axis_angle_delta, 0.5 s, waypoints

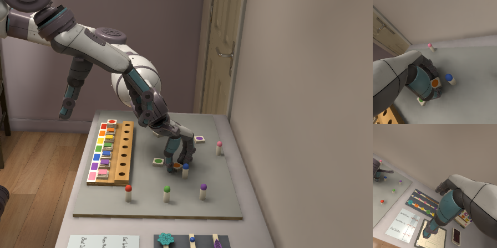R 616 -560 389, 0 0 -100, 100 0 0, 119, tips 21 -14 152, 30 130 154, 6 130 155. L 796 -154 32, 0 0 -100, -69 -73 0, 41, tips 21 -28 153, 34 -89 154, 9 -89 154. Base. Camera 691 -1272 722, 10 89 -44, 99 -7 8

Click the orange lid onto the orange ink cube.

right position: 0.0 0.0 0.0; rotation: 0.04 0.87 -0.49 0.2; thumb: 0.0 0.0 0.0
left position: 0.0 0.0 -0.2; rotation: 0.66 -0.13 -0.74 0.3; gripper: 1.6; thumb: 0.0 -0.8 0.0; index: 0.0 0.7 0.0; middle: 0.0 0.7 0.0
base: 0.0 0.0 0.0
